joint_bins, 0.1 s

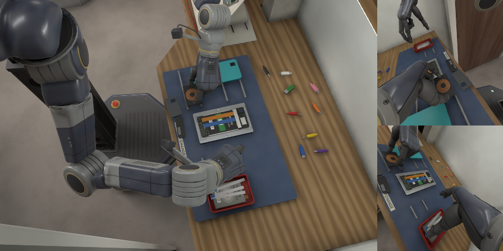R joints 86 38 -56 99 66 -95 -50, 404 -375 118, 0 0 -100, 77 64 0, 96, tips 15 -12 123, 24 105 124, 6 106 125, -10 41 65, -21 39 60. L joints 13 63 -94 82 91 -50 -14, 346 -124 60, -34 -5 -94, -16 99 1, 34, tips 16 -14 124, 16 -80 125, 6 -45 62, -10 -43 56, -22 -42 51. Torso joints 648. Base. Camera 342 -577 920, -2 37 -93, 100 -5 -4

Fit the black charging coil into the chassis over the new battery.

128 128 128 128 128 128 128 255 128 128 128 128 128 128 128 128 128 128 128 128 128 128 128 112 130 137 107 135 125 119 49 128 128 128 128 128 128 128 128 128 128 128 128 128 128 128 128 128 128 128
